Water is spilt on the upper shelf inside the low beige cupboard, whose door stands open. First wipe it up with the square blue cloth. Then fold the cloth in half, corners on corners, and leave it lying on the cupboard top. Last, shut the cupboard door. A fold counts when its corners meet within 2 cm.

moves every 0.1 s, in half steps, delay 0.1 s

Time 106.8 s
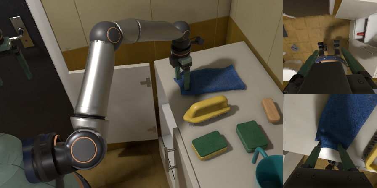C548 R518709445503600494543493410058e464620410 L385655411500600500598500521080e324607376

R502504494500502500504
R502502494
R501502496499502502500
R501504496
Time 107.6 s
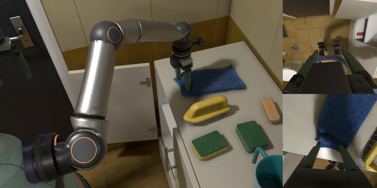C548 R518709444503600494541493409062e464620409 L385655411500600500598500521080e324607376

R499492497
R496484499
R497472501500500500497e497486490
R501458503500502500500e501482487
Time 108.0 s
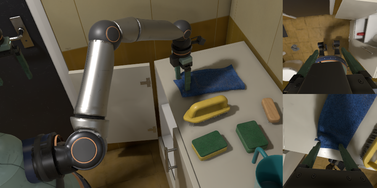C548 R518706443503600494541493409062e463619409 L385655411500600500598500521080e324608376

R507450505500504500492
R517440516504512501500
R528436526506518502491
R535432531506522502500
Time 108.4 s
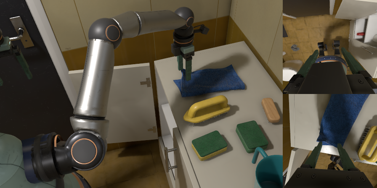C548 R521694446502600496535495406048e464616406 L385655411500600500598500521080e324607376

R535434531507524503496
R529446524506520502500
R519464516504514501500
R509484510
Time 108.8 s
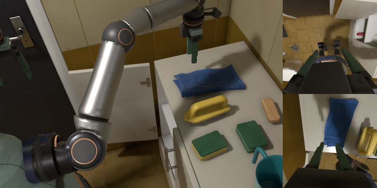C548 R527681452500600500520499402040e473619405 L385655411500600500598500521080e324607376

R503494503502502501500
R500500500
hold
R498502499500498500500
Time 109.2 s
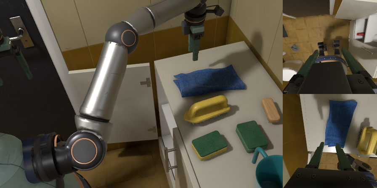C548 R528680452500600501518501402040e475619405 L385655411500600500598500521080e324607376

R490514494498492499500
R479530487496484499500
R468546479495476496500
R458556470493470495500e452478500
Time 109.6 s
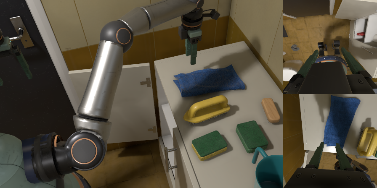C548 R525684451500600499526499403040e472618406 L385655411500600500598500521080e324607376

R455562467491466496500e455482499
R458564470491468496500e462490504
R470562479493476497500
R483554489496486499500
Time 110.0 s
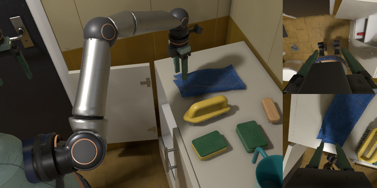C548 R516698444504600493548492413040e462614406 L385655411500600500598500521080e324607376

R494542493
R499530497
R500516500
hold
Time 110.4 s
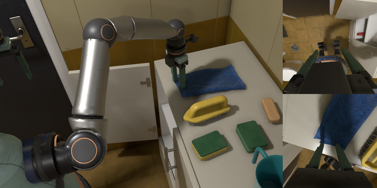C548 R515706443505600492552491415040e460617408 L385655411500600500598500521080e324607376

hold
hold
R500504500
R500510500
R500512500
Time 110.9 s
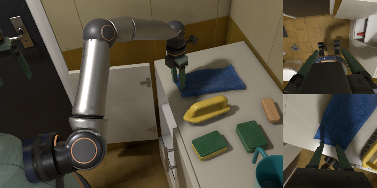C548 R514707443505600492552491415040e460617408 L385655411500600500598500521080e324607376

R500510500
R501506498
R501504498500500500506
R501504496500502500500
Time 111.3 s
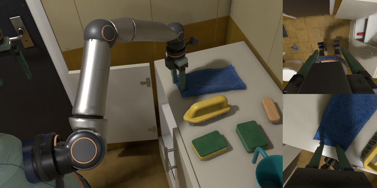C548 R515709443505600493552491415041e461618409 L385655411500600500598500521080e324607376

R502502494500502500506
R502502494
R502504494499502502505
R502504494
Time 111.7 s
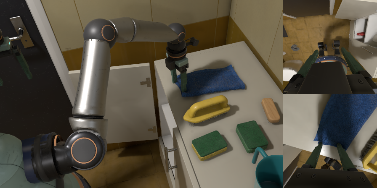C548 R515709442505600493551491414054e461617408 L385655411500600500598500521080e324607376

R502502494502502501505
R503502493
R502504494500502500505
R502502494
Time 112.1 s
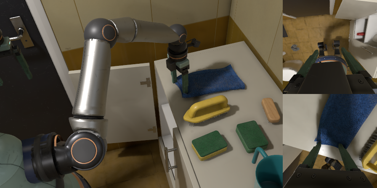C548 R515709441504600494550492414064e461617408 L385655411500600500598500521080e324607376

R502502494500502500504
R504504495
R502502494
hold
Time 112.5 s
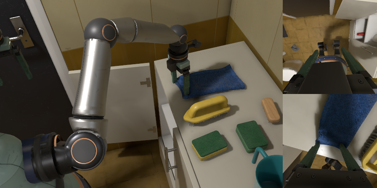C548 R516709440504600494549493413069e461616407 L385655411500600500598500521080e324607376

hold
hold
R501502496499500502503
R501502496499502502506
R503502497
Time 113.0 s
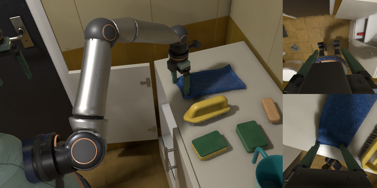C548 R516709439504600494549493413074e462616407 L385655411500600500598500521080e324607376

R503502497500502500504
R502504494
hold
R501502498
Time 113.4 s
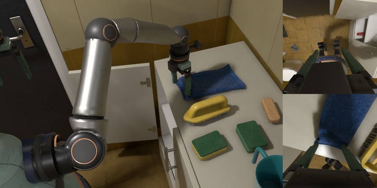C548 R516709439503600494548493413078e462616407 L385655411500600500598500521080e324607376

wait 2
R499498497
R499492497
R498480499
R497468501500500500497
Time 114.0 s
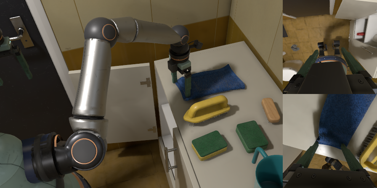C548 R516707438503600494548493412078e462615407 L385655411500600500598500521080e324607376

R507456503501502498500
R521450506503506499490
R541452516506512500494
R561454524509518499495
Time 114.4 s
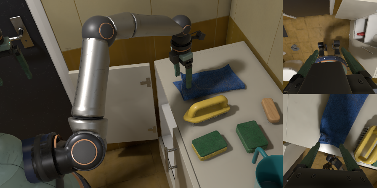C548 R519697440504600496545494411066e461613405 L385655411500600500598500521080e324607376

R571454528510522497500e557516492
R575454528512522498489e561520492
R577452528512522498500e565528494
R572456529510522497496
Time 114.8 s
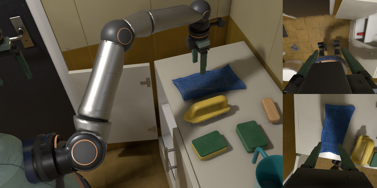C548 R535687446505600503530501404054e473616403 L385655411500600500598500521080e324608376

R559466524510518497500
R543474517507512498500
R520486508
R507496503
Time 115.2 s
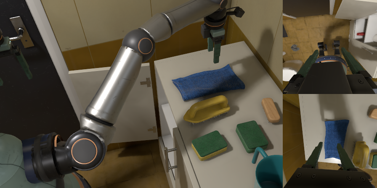C548 R546680450506600507518506402050e485624402 L385655411500600500598500521080e324608376

R501500503503500499500
hold
hold
R511512504500498496505
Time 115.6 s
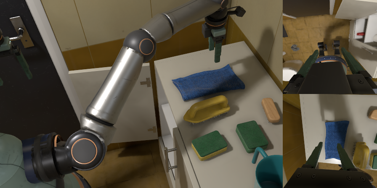C548 R547680450507599508518507402050e486624402 L385655411500600500598500521080e324608376

R527528508500498489516
R542546513498496482500
R552556516500494478512
R556560520500494478500
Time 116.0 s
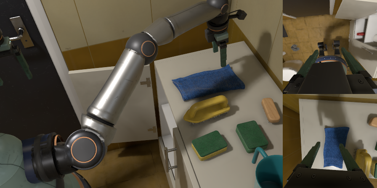C548 R553687452516598508521504402070e487628403 L385655411500600500598500521080e324608376

R556560520500494478505
R544554513500494483500
R531546508501496487500
R518540503
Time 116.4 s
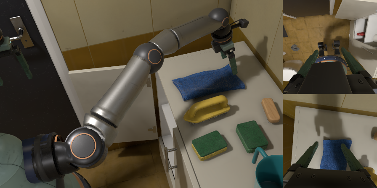C548 R564700456529595509526501403080e490639406 L385655411500600500598500521080e324608376

R508536501
R504528500
R503520499
R503512499
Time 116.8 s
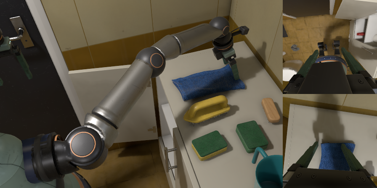C548 R566707456531595509526501404080e491643407 L385655411500600500598500521080e324608376

hold
hold
R501502496500500500493
R503502493500500500484
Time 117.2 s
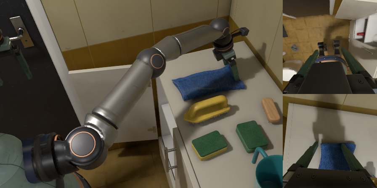C548 R566708456531595509526501404080e492644407 L385655411500600500598500521080e324608376

R503500493
R501500492500500500490
R501502492500500500490
R501502492500500500490
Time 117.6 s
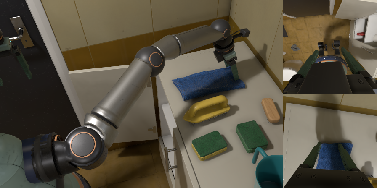C548 R567708454531595509526500404054e491643407 L385655411500600500598500521080e324608376

R503500493
R504500491500500500490
R504502489
R503502493500500500490
